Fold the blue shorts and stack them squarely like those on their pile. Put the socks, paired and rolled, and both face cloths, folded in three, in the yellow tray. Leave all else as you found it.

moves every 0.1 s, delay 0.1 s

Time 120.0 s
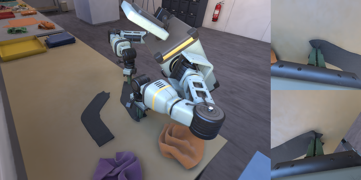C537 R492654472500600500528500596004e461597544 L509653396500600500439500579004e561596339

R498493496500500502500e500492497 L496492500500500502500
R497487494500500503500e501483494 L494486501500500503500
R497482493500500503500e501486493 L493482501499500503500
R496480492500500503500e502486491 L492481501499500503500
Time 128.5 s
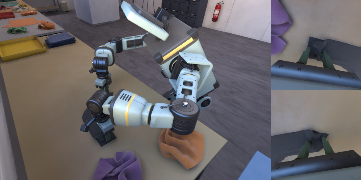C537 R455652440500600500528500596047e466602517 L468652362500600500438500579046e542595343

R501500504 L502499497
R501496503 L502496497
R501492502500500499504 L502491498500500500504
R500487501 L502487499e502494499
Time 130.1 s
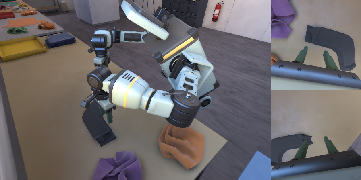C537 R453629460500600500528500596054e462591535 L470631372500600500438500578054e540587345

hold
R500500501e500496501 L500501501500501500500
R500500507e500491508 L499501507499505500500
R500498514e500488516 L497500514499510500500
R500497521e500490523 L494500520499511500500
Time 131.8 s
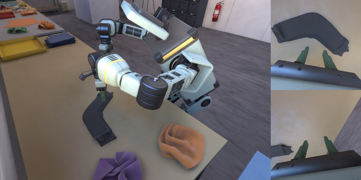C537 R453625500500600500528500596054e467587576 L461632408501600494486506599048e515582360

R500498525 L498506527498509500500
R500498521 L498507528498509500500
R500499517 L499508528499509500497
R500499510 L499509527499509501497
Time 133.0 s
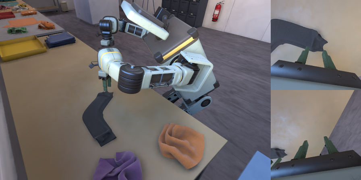C537 R452624516500600500528500596054e473588588 L459642442496599487529513595045e497582381

L500500502500502500500
hold
hold
L499508499
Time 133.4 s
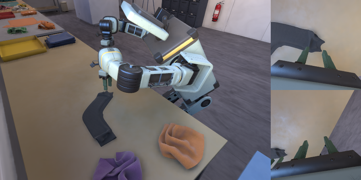C537 R452623516500600500528500596054e473588588 L459642444495599487533514593045e496583383

L498516499
L497520499
L497518499
L499513499
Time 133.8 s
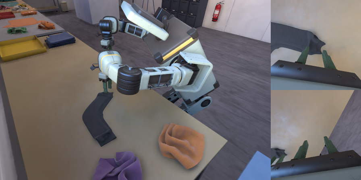C537 R452624516500600500528500596054e473588588 L459648444496599487533514593045e495586383

L500508500
L500506500
L500506500
L500504500
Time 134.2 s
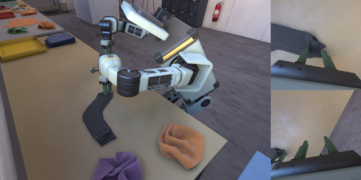C537 R452623516500600500528500596054e473588588 L458652444496599487533514593045e495588383

L500503500
hold
hold
L499501499499500500495
L499501498498500501490
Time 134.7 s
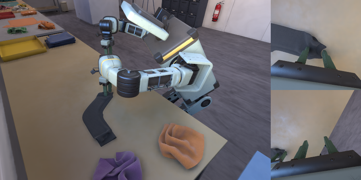C537 R452623516500600500528500596054e473588588 L458653444495599487533514593045e495589382

L499501496497500501500
L499501496497500501495
L498501496497500501500
L498501497497500501494
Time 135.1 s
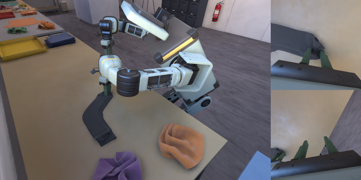C537 R452623516500600500528500596054e473588588 L458653443494598484533517593030e494588383

L498501496496500501500
L499501496496500501495
L499501496495500502500
L499500496495500502494
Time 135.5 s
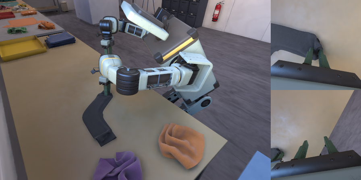C537 R452623516500600500528500596054e473588588 L458653442493598479533522592020e494587384

L498501496493500502500
L498500496493500503486
L499500497493500503500
L499499498493500502500
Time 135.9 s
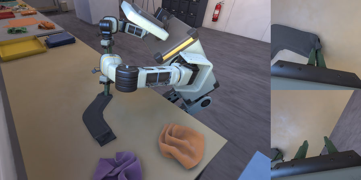C537 R452624516500600500528500596054e473588588 L457653440489595470532532589005e493586387

hold
L500500499
hold
hold
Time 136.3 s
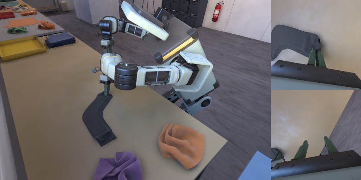C537 R452623516500600500528500596054e473588588 L457653440488593465531537587005e492585389

hold
L500499500506500498500
L500497500513500496500e509502481
L500495499517500494500
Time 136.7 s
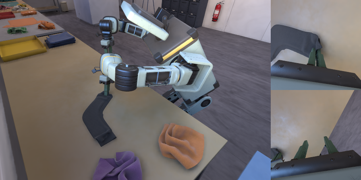C537 R452624516500600500528500596054e473588588 L457653440490595471532531590005e493585388

L499494499517500494500
R500501500 L499495499517500494500
L500494500517500494500
L500494499516500494500
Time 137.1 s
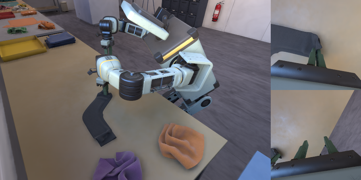C537 R452624516500600500528500596054e473588588 L457650439499600496534505594005e498588378

L499495499516500494500
L499497499516500494500
L500497499516500495500
L500498499516500495500
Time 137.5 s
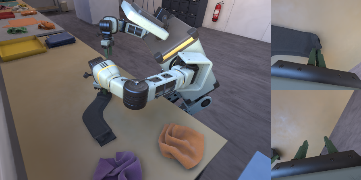C537 R452624516500600500528500596054e473588588 L456648439506598516533483593005e502593371

L499499499515500494500
L499500498515500494500
L499500498515500495500
L499500497515500495500
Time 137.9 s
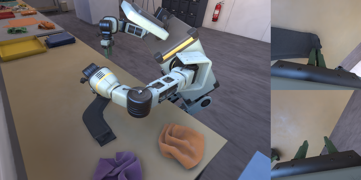C537 R452624516500600500528500596054e473588588 L456648438514591538531459586005e506600366

L499499497515500495500
L499500497514500495500
L499500498514500495500e505511496
L499500498515500495500
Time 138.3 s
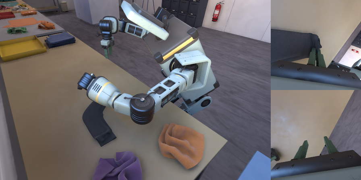C537 R452624516500600500528500596054e473588588 L456648437521578559526437573005e509606363

L499500497515500495500
L499500497514500494500
L499500498513500495500
L500500500508500497500
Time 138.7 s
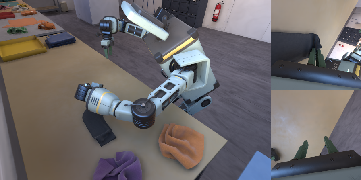C537 R452624516500600500528500596054e473588588 L455648435527561574520421558005e510612362

L500500500503500499500
hold
L500500500
L500500500500500500510
L501499501500500500506
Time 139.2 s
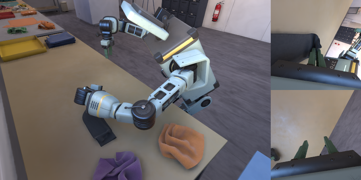C537 R452624516500600500528500596054e473588588 L455648435527557577519418554005e511614362

L501498502500500500508
L501497502
L500497501
L499495497
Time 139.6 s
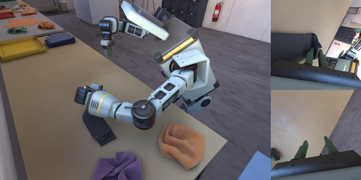C537 R452624516500600500528500596054e473588588 L456647436527557577519418554016e511614362

L498493493499500500500
L496492489498500501500
L495491487497500501500
L496492489496500501500
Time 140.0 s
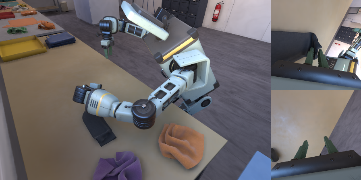C537 R452624516500600500528500596054e473588588 L455644433527559576520419555016e511612362

L497493492495500502503
L499495495494500502500
L500497499494500502500
L500497501492500503500
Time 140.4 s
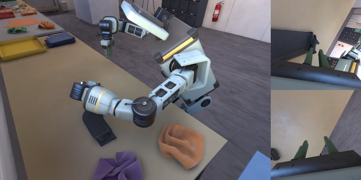C537 R452624516500600500528500596054e473588588 L453641429526564572521424561019e511609362

L501497502491500503505
L501497503490500504500
L501498503489500504503
L502498503487500504500
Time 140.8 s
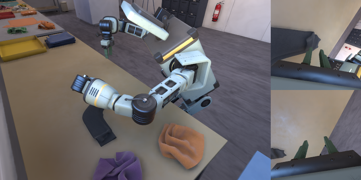C537 R452624516500600500528500596054e473588588 L453640430522574563525433570024e510605362

L502498503486500505503
L501498503486500505500
L501498503486500505503e496482505
L502498503485500505500
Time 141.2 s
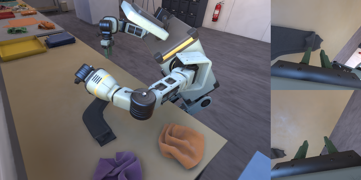C537 R452624516500600500528500596054e473588588 L454639431517587547529451582030e508599363

L502498504485500505503
L502499504484500506500
L502499503484500506503
L502498503484500506500
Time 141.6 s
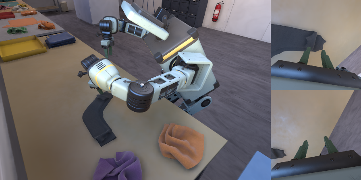C537 R452624516500600500528500596054e473588588 L455638433510595528532470590036e506591367

L502498503484500505503
L502498503485500505500
L501499503485500505503
L501499503485500505500
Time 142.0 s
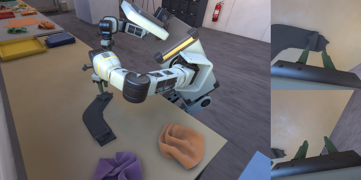C537 R452624516500600500528500596054e473588588 L456638434502600505533495594042e502585372

L501499502486500505500
L501499501492500503500
hold
hold
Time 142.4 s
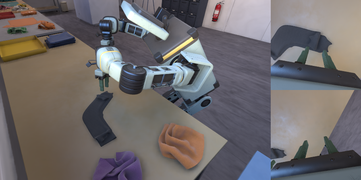C537 R452624516500600500528500596054e473588588 L456637435494598484533517593045e499581378

hold
L501506504501500500497
L503511508502500499495
L504514511502500499500
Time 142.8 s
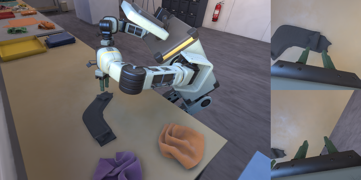C537 R452624516500600500528500596054e473588588 L456638436494599484533517593042e499581378

L504515513502500499500
L505517512503500499500
L504517511503500499496e497506503
L503515508
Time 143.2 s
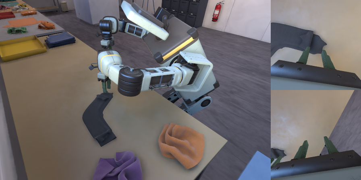C537 R452624516500600500528500596054e473588588 L458645441496599488533513593040e497585380

L502512506502500500500
L501510503
L500509500501500500500
L500508500
